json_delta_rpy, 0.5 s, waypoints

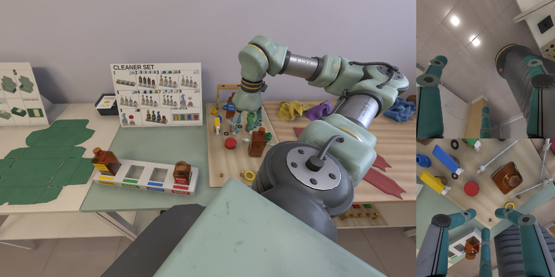R 241 -480 188, 0 1 -100, -81 59 0, 41, tips 0 -28 147, 25 14 147, -24 14 147. L 303 429 276, 0 0 -100, 50 -87 0, 142, tips 0 82 147, 71 -41 147, -71 -41 147. Base. Head -52 47. Camera 71 -63 590, 42 -53 -74, -79 -61 0

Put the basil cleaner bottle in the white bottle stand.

{"right": {"position": {"x": -57.4, "y": -62.5, "z": 1.3}, "rotation": {"roll": -0.4, "pitch": 0.1, "yaw": 15.6}, "grip": 0.28, "thumb": {"thumb_x": 0.0, "thumb_y": -0.1, "thumb_z": 0.0}, "index": {"index_x": 0.1, "index_y": 0.0, "index_z": 0.0}, "middle": {"middle_x": -0.1, "middle_y": 0.1, "middle_z": -0.1}}, "left": {"position": {"x": 0.1, "y": 0.1, "z": -0.1}}, "base": {"forward": 0.1, "left": 0.0, "turn_left": 0.0}, "head": {"pan": 0.1, "tilt": 0.0}}
